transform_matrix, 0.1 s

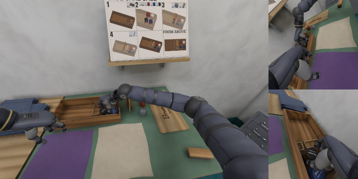R 574 78 858, -4 25 -97, 73 67 14, 25, tips 15 18 124, 15 72 125, 7 45 62, -10 43 56, -22 41 51. L 400 246 944, 0 0 -100, -50 87 0, 31, tips 15 -15 124, 15 -78 125, 6 -44 74, -9 -41 66, -21 -39 59. Base. Head -11 37. Camera 136 -17 1322, 78 -16 -60, -20 -98 0
right matrix: -0.684 0.728 -0.040 0.574 0.699 0.670 0.250 0.078 0.209 0.143 -0.967 0.858; gripper: 0.025; thumb: 0.015 0.018 0.124; index: 0.015 0.072 0.125; middle: 0.007 0.045 0.062; ring: -0.010 0.043 0.056; little: -0.022 0.041 0.051
left matrix: -0.868 -0.497 0.002 0.400 -0.497 0.868 -0.004 0.246 0.000 -0.004 -1.000 0.944; gripper: 0.031; thumb: 0.015 -0.015 0.124; index: 0.015 -0.078 0.125; middle: 0.006 -0.044 0.074; ring: -0.009 -0.041 0.066; little: -0.021 -0.039 0.059
base: 0.000 0.000 0.000
head: -0.201 0.642

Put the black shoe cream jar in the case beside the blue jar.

right matrix: -0.684 0.728 -0.040 0.573 0.699 0.670 0.250 0.078 0.209 0.144 -0.967 0.854; gripper: 0.010; thumb: 0.016 0.033 0.121; index: 0.016 0.058 0.122; ring: -0.010 0.044 0.055; little: -0.021 0.041 0.051
left gripper: 0.032
